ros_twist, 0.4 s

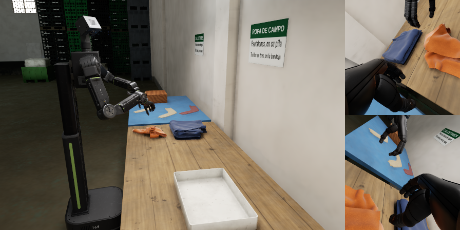R 467 -12 975, 26 10 -96, 49 84 22, 45, tips 12 10 105, 17 68 105, 4 69 105, -10 69 102, -23 71 92. L 449 200 963, 3 -2 -100, -80 60 -4, 46, tips 12 -10 105, 18 -69 105, 4 -68 106, -11 -69 102, -24 -71 92. Base. Camera 171 -1806 1470, 25 93 -28, 96 -26 -1

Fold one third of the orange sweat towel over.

right_twist: {linear: {x: 0.043, y: 0.022, z: -0.046}, angular: {x: -0.15, y: 0.25, z: -0.36}}
right_gripper: {position: 0.045}
right_thumb: {thumb_x: 0.000, thumb_y: 0.000, thumb_z: 0.000}
right_index: {index_x: 0.000, index_y: 0.000, index_z: 0.000}
right_middle: {middle_x: 0.000, middle_y: 0.000, middle_z: 0.000}
right_ring: {ring_x: 0.000, ring_y: 0.000, ring_z: 0.000}
right_little: {little_x: 0.000, little_y: 0.000, little_z: 0.000}
left_twist: {linear: {x: -0.110, y: -0.104, z: -0.063}, angular: {x: -0.10, y: -0.11, z: -0.11}}
left_gripper: {position: 0.045}
left_thumb: {thumb_x: 0.000, thumb_y: 0.000, thumb_z: 0.000}
left_index: {index_x: 0.000, index_y: 0.000, index_z: 0.000}
left_middle: {middle_x: 0.000, middle_y: 0.000, middle_z: 0.000}
left_ring: {ring_x: 0.000, ring_y: 0.000, ring_z: 0.000}
left_little: {little_x: 0.000, little_y: 0.000, little_z: 0.000}
cmd_vel: {linear: {x: 0.000, y: 0.000}, angular: {z: 0.000}}
